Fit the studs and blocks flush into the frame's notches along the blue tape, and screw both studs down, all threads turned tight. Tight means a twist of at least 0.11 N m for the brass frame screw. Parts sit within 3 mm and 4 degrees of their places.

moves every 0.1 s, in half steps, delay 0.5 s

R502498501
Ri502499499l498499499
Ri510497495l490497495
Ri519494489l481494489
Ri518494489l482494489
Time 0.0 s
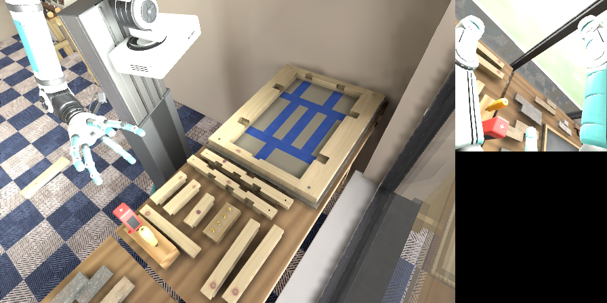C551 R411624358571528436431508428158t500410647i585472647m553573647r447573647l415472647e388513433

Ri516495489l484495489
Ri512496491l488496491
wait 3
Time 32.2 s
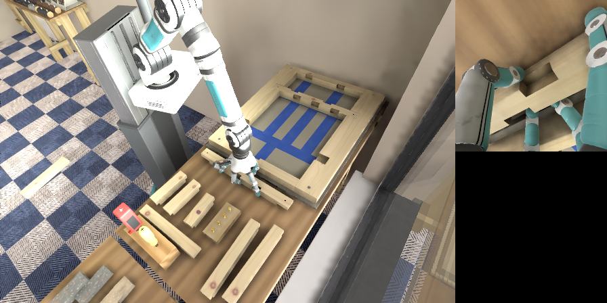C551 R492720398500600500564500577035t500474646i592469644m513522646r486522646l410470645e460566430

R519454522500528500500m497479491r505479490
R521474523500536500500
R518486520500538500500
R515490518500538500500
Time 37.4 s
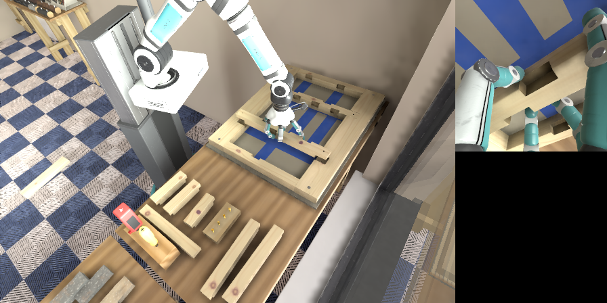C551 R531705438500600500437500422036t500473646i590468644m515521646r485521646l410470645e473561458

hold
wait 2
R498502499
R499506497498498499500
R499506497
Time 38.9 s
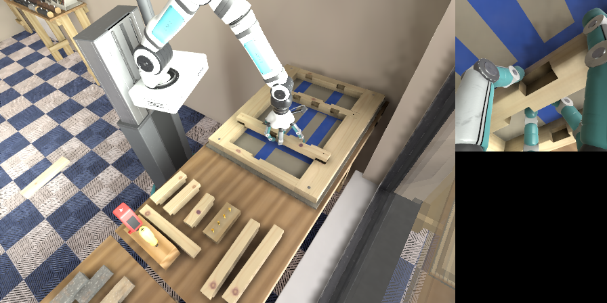C551 R531709438500600499438500422036t500473646i590469645m515521646r485521646l410470645e475563457

R496498500
R494500500
hold
R497498497
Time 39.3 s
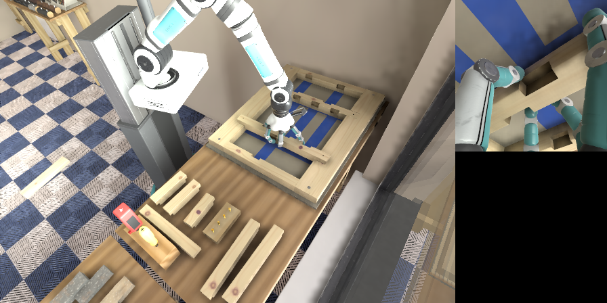C551 R532712438500600499438500422036t500473646i590469645m515521646r485521646l410470645e477565457

R500498496
hold
R500498500
hold
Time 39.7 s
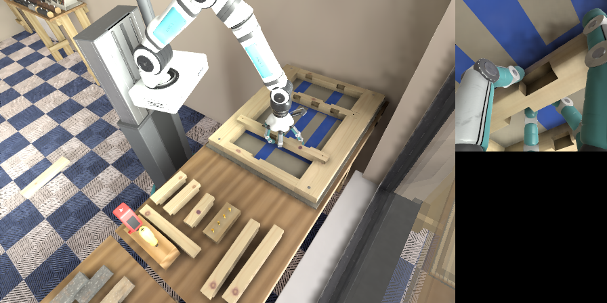C551 R531712438500600499438500422036t500473646i590469645m515521646r485521647l410470645e477565457

R500498500
R498500499
hold
hold
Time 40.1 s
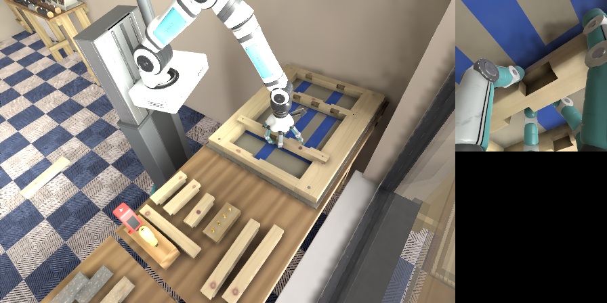C551 R531713438500600499438500422036t500473646i590469645m515521646r485520647l410470645e477565456

hold
R496504499
R496510499
R498514499
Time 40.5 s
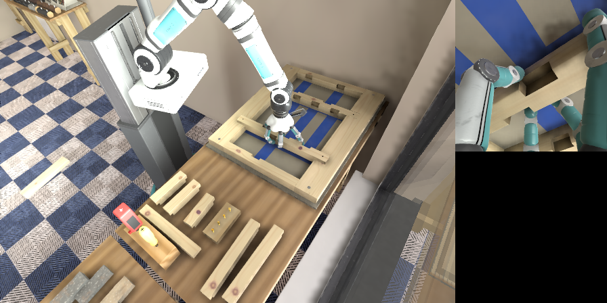C551 R531713438500600499438500422036t500473646i590469645m515521646r485520647l410469645e477566456

R498514499t500519490i499501500m501486495r501485494
R498508499t500507497m501495498r500495498l500501500
Rt500499500i501500500m501500500r499500500l500499500
Ri500500501m501500500r499500500l500500501
Rt500499500i500501500m501500500r499500500l500501500
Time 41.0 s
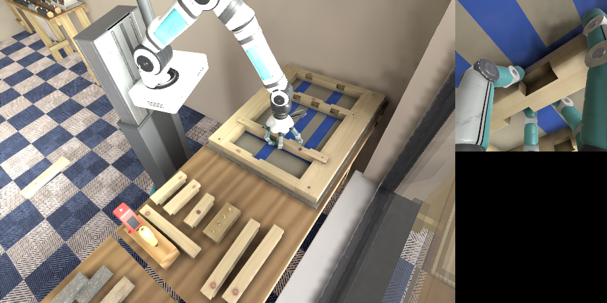C551 R531715438500600499438500422036t500473646i590469645m515521646r485520647l410469645e478566456

Ri499501500m502500500r498500500l501501500
Rt500497500i500501500m503502500r497502500l499500499
Rt500497500m504502500r497502500l500501500
Rm503502500r497502500
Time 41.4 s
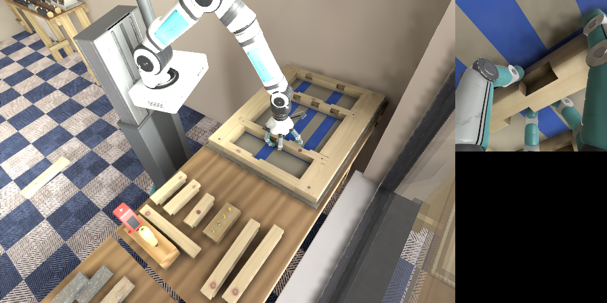C551 R531717438500600499438500422038t500471647i591468644m514522646r485522647l410469645e479568456

Rt500500499m501501500r499501500
Rt500501500
Rt500501500i499501501
hold
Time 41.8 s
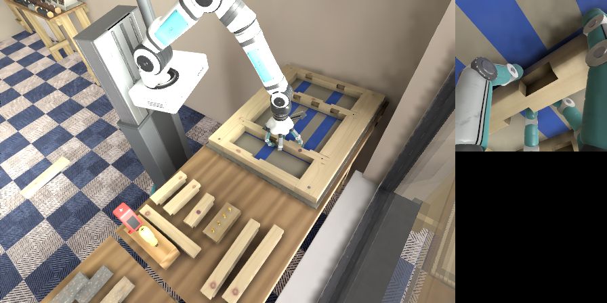C551 R532717438500600499438500422042t500470647i590469644m516524646r484523647l410469645e479568456

Ri499502501
hold
R496496499i500501500
R496486499
R498472499t500499500m500501500r500501500l499499499
R498446499t500497500i511498493m502502500r498503500l488497493
R496428492i513497492l487496492
R488434459498492495500i513496492m502502500l487497492
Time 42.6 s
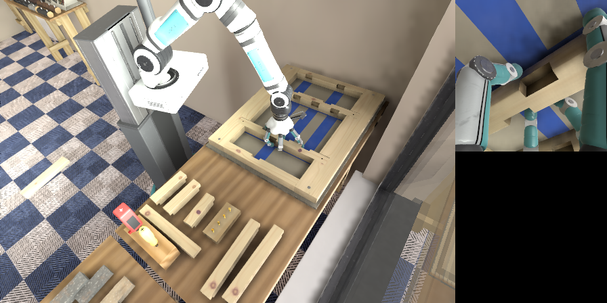C551 R531717438500600499438500422046t500469646i591469645m518525646r481525647l410470645e479568456

R475454423495484490500i512496491l489497492
R470474408492476486500i509497492l491498493
R473486413488472485500i505499496l492498494
R474492420484470486500
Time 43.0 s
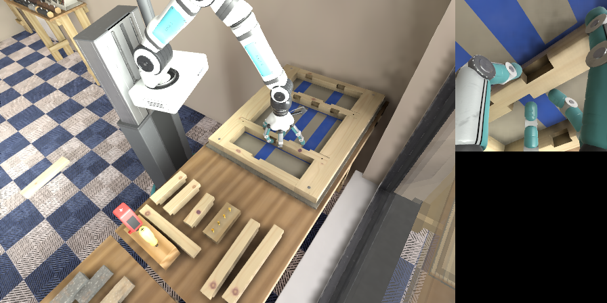C551 R531708438501600499438500422049t500467647i596468642m519526646r481526647l404468642e476564457

R476494421481468487500
R474496420480468490500i504499496
R475498418479468492500i503499497
R475500418481468495500i503499497
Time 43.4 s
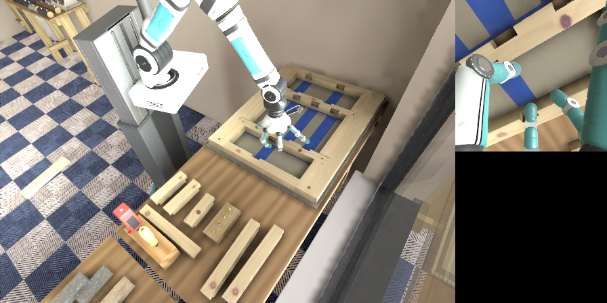C551 R527700422509600496449501414052t500466646i608465634m520528646r480528647l391465632e467557453

R474500416479468499500
R475498414480468501500i503499497
R473498411483466506500
R474500409484466509500
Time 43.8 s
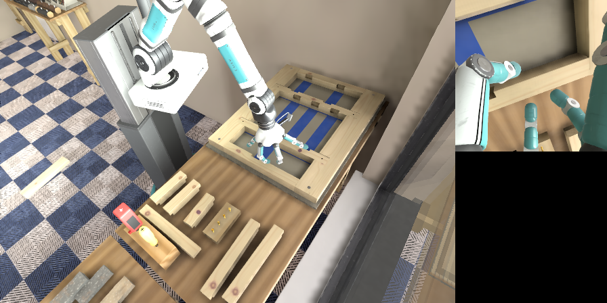C551 R522699404519597486470492405052t500466646i610464632m520528646r480528647l387464629e461556447

R474500409485466512500
R473500411488468515500
R473500411492468516500
R475502412496466518500
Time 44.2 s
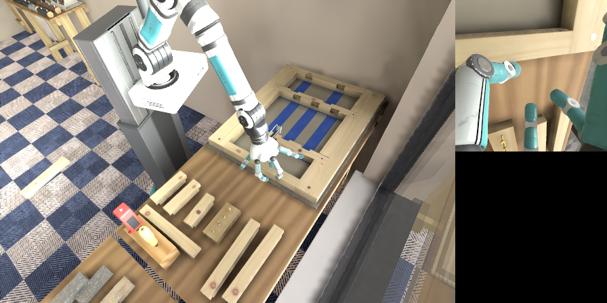C551 R517699386524594478494479402052t500466646i611464631m520528646r480528647l387464629e458557440

R475502412499466519500
R476500414504468518500
R478500417506468519500
R477502419508468518500
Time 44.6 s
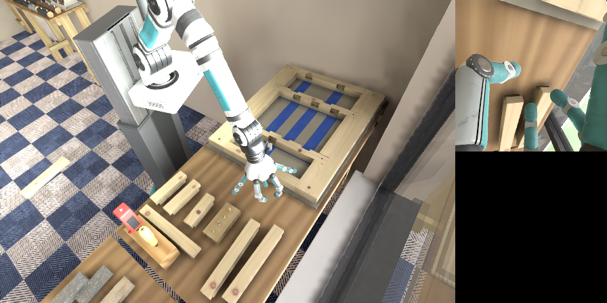C551 R512700366521595475521471407052t500466646i611464631m520528646r480528647l387464629e456561432

R479504420511470517500
R479504418513470516500
R479504418514470514500
R479506424513476511500
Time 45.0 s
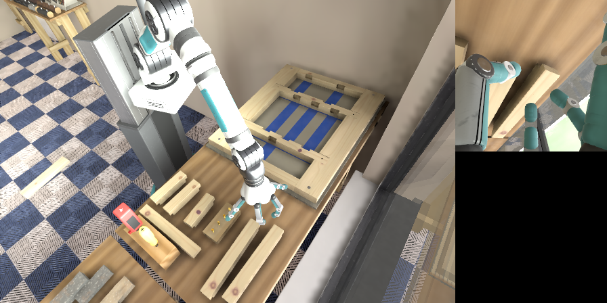C551 R507700349515597480544475414052t500466646i611464631m520528646r480528647l387464629e455569422

R482506429510482508500
R483506442505488504500
R489508462502494501500
R494504481
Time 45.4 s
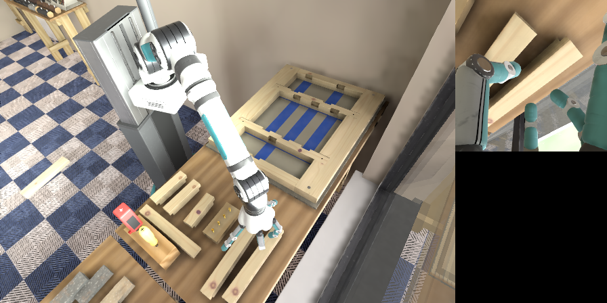C551 R502702329505600493568491427052t500466646i611464631m520528646r480528647l387464629e455583411

R498500495
hold
hold
hold
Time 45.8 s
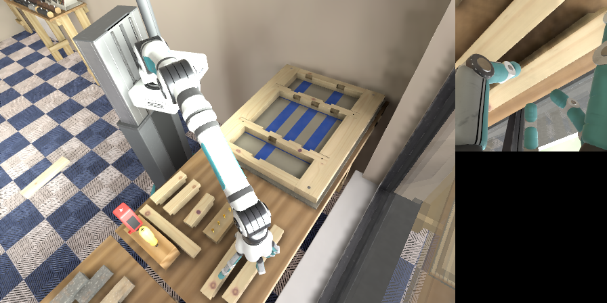C551 R498704316500600500577500436052t500466646i611464631m520528646r480528647l387464629e454604401

hold
hold
R500496504
hold
R500496504
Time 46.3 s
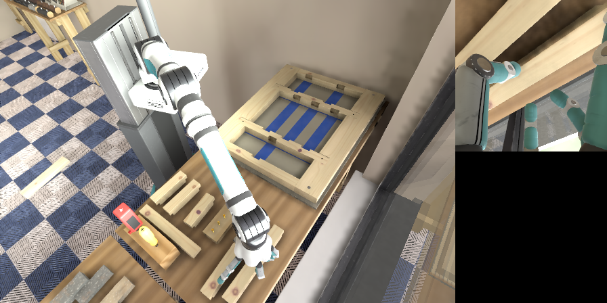C551 R497704314500600500577500436052t500466646i611464631m520528646r480528647l387464629e454608400

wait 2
R498508499
R496522499
R496534500
R497538501t500501500i502499498m499499500r502498500
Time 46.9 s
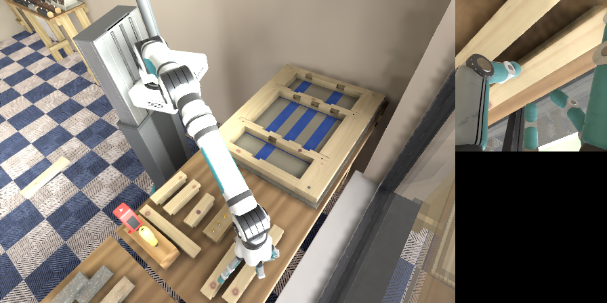C551 R498704314500600500577500436052t500466646i611464631m520528646r480528647l387464629e454607400

R497534501t500505500m497496500r504495500
R499526502
R499512502t500505500m497496500r504495500
R499502502t500505500m497496500r504495499
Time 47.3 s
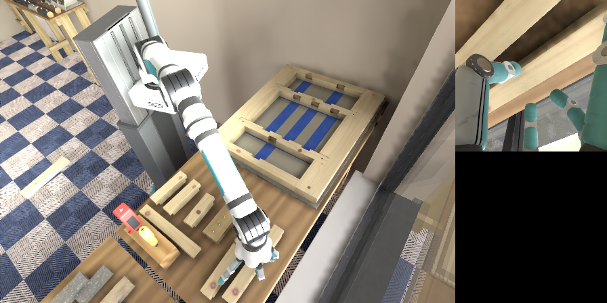C551 R497708314500600500577500436052t500466646i611464631m520528646r480528647l387464629e454610400

Rt500500501m497496500r504495499
R499498504t500499500m497496500r500499499
Rt500506497m498497498r503495497
Rt500517492i498501502m494491494r507489494l503501502
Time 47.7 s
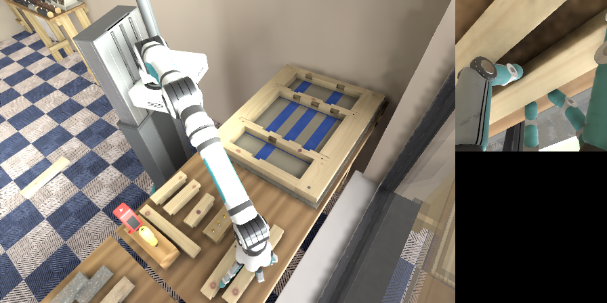C551 R497715314500600500577500436044t500470646i612464630m518525647r483524647l387464629e454616399

Rt500525488i495502505m490486491r511483491l506502505
Rt500525487i492503507m490484491r511482490l506502505
Rt500523487i492502506l506502505
Ri493502505m492483491l506502505
Ri494502504r509481490l506502505
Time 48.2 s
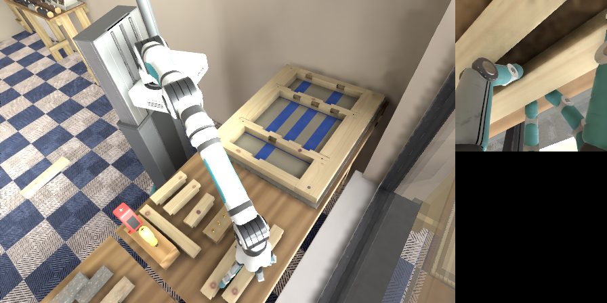C551 R497715314500600500577500436039t500470647i612463630m515522647r485522647l387464629e454616399

Ri494502504l506502504
Ri494502504l506502504
R499494502i494502504m493483491r508481490l505502503
Rl506502503
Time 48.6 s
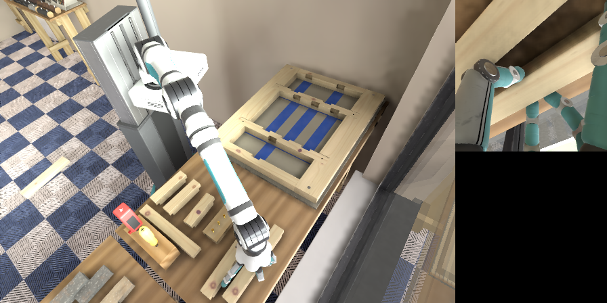C551 R497715314500600500577500436035t500473646i605466636m514522646r487521646l394466635e454616399

hold
Rr507480490l505501503
Rl505501502
R497490503
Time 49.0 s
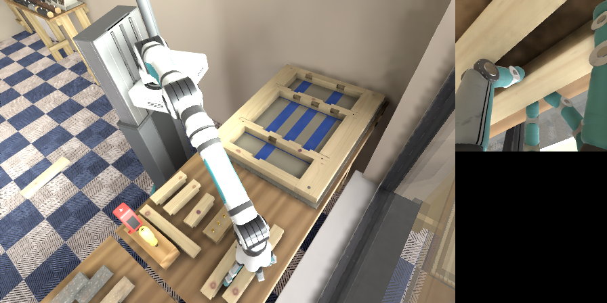C551 R497715314500600500577500436035t500473646i599468640m514521646r487521646l400468640e454616399

R497478503m494482491
R499458502
R499436504
R509430521
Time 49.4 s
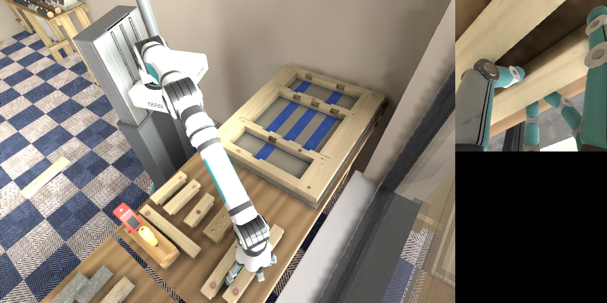C551 R497715313500600500577500436035t500473646i594469643m514521646r487521646l407470643e454616399

R527440548
R542458576m495482491r506479490
R550472589
R552482594
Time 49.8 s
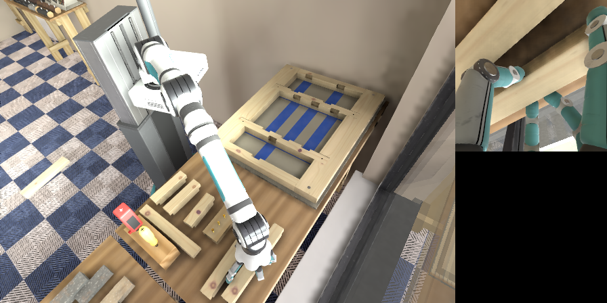C551 R497711313500600500577500436035t500473646i594469644m514521645r487521646l411471645e454613399

R552488594
R553488592
R553490592
R552490594
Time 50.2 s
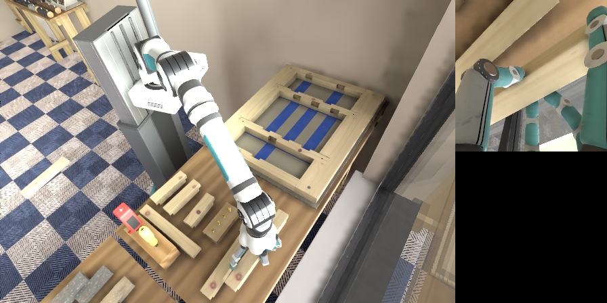C551 R502699322500600500577500436035t500473646i594469643m514521645r487521646l411471645e456597405

R554492595m496482491r505479490
R555492593
R552492594
R553492592
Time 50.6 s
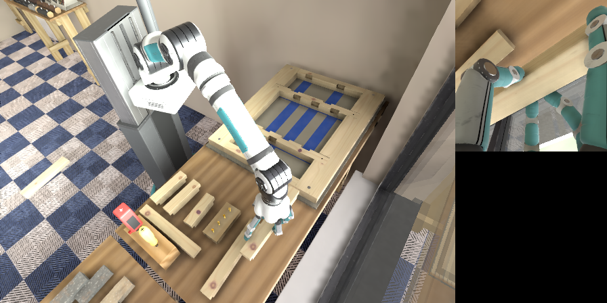C551 R514697342500600499577500436035t500473646i594469643m514521645r487521646l411470645e461584414

R553494592
R553496592
R553494592t500524487m497482492r504479490
R553494592
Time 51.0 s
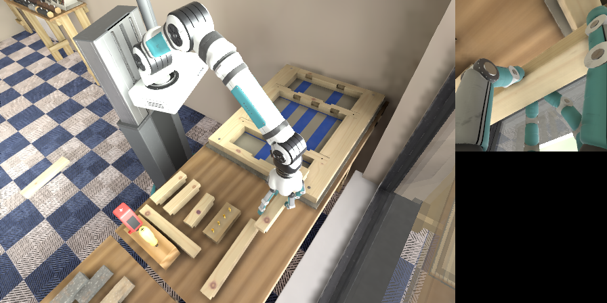C551 R526696362500600499577500436035t500473646i594469643m514521645r486521646l411470645e467577424

R551496594500498500500
R551498592
R554496590
R553496592
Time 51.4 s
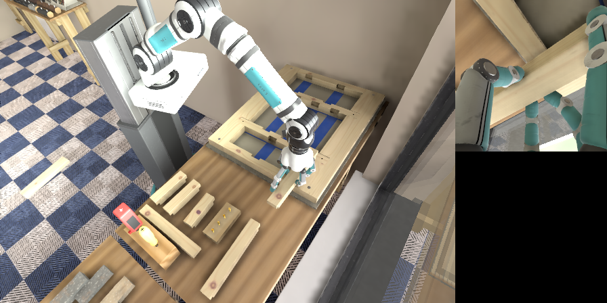C551 R538695382500600500577500436035t500473646i594469643m514521645r486521646l411470645e472574433

R551498592m498482492r503479490
R551498592
R554498590
R552500590
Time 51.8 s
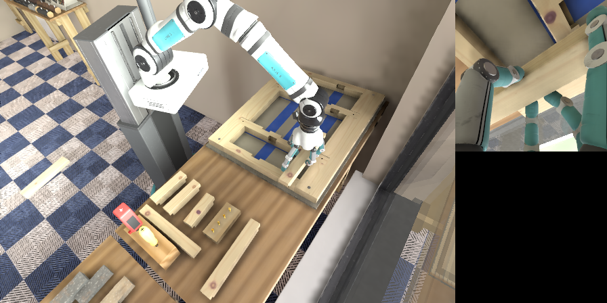C551 R550695402500600499577500437035t500473646i594469643m514521645r486521646l411470645e478573443

R552504590
R550506585
R542510576
R529514554r502479491
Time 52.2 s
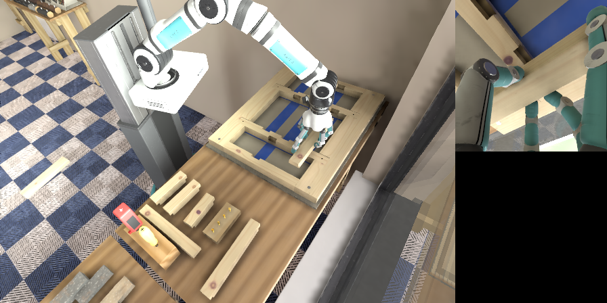C551 R562695422500600499577500437035t500473646i594469643m515520645r486520646l411470645e483574452

R512518526
R500514504
hold
R499498497m499482493
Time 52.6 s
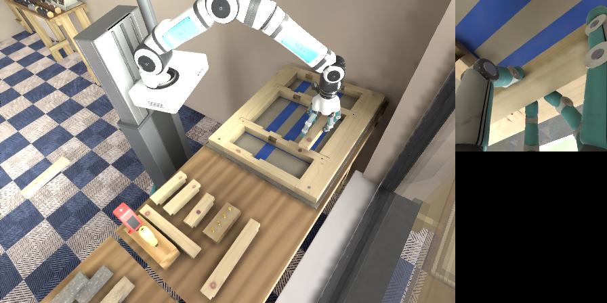C551 R574696441499600499577500437035t500473646i594469643m515520645r486520646l411470645e489579461

hold
hold
hold
R496496499
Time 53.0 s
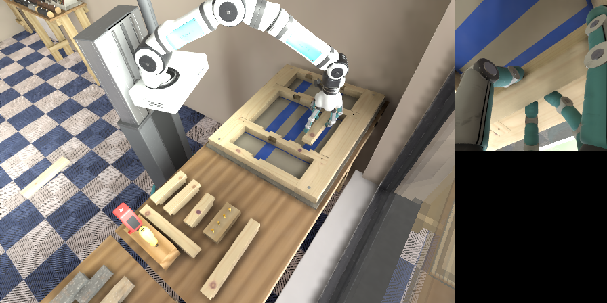C551 R578700449500600499577500437035t500473646i594469643m515520645r486520646l411470645e492584464

R495498496
hold
Rt500524486m500482492r501479490
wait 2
R495502496
R493506495
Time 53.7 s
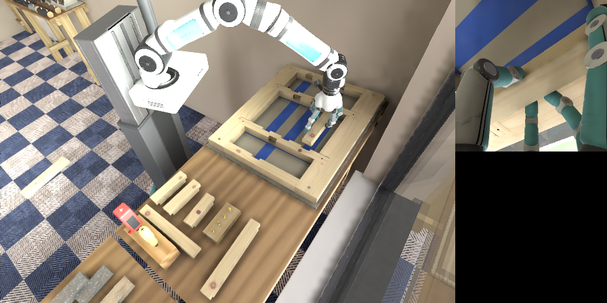C551 R578700448500600499577500437035t500473646i594469643m515521646r486521646l411470645e492584464

R495506496m500483493r500479491
R496504499
R498508499
R496514499
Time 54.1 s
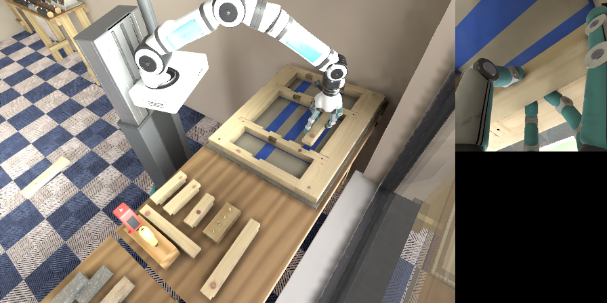C551 R578701448500600499577500437035t500472646i594469643m515520645r486520646l411470645e492584464

R496518499
R498516499
R501510498
R501506498t500525486m501483493
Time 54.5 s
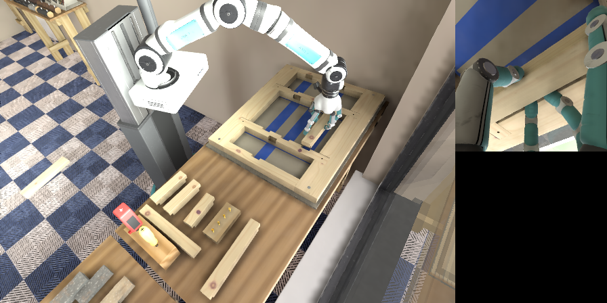C551 R578703448500600499577500437035t500472646i594469643m515520645r486520646l411470645e493584463

R498502499
R496500500
R495498502
R494498500
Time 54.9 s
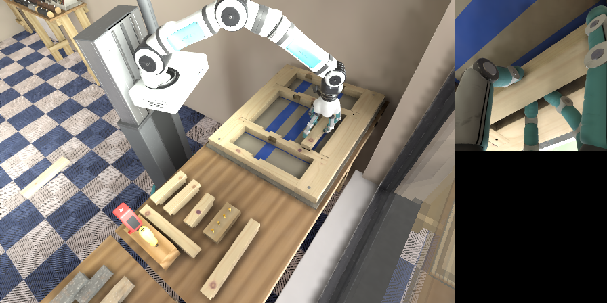C551 R578707448500600499577500437035t500472646i594469643m515520645r486520646l411470645e494587463

R494498498
R495498496
R499498497m502483494r499479492
R501498498
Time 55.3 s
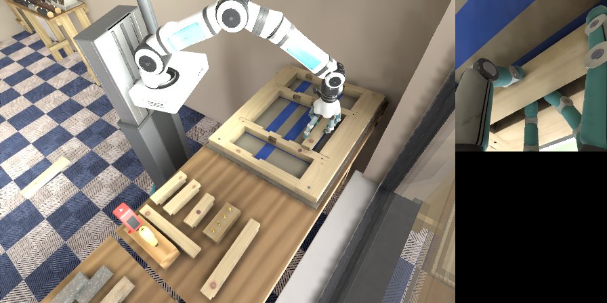C551 R578708448500600499577500437035t500472646i594469643m515520645r486520646l411470645e494588463

R501498498
R500498500
R497502501
R496506500
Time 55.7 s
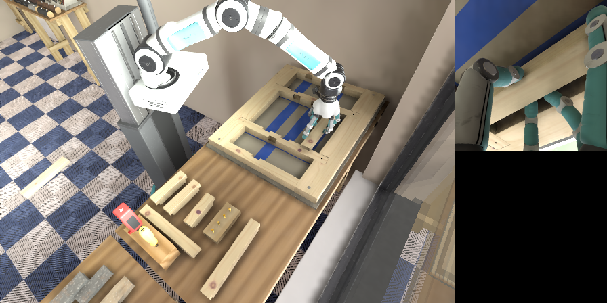C551 R577708448500600499577500437035t500472646i594469643m515520645r486520646l411470645e494588463

R496508499
R496510499
R496512499
R496510499t500519490m498489495r503485494
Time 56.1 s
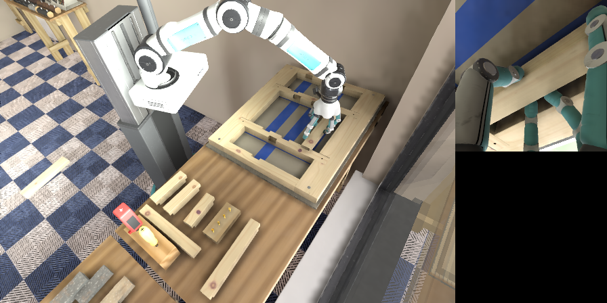C551 R578709448500600499577500437035t500472646i594469643m515520646r486520646l411470645e495588463

R498504499t500507497m501495498r500495498
R498500499t500499500m501500500r499500500l501500500
Rm501500500r499500500l500499500
Rt500499500m501500500r499500500l499500500
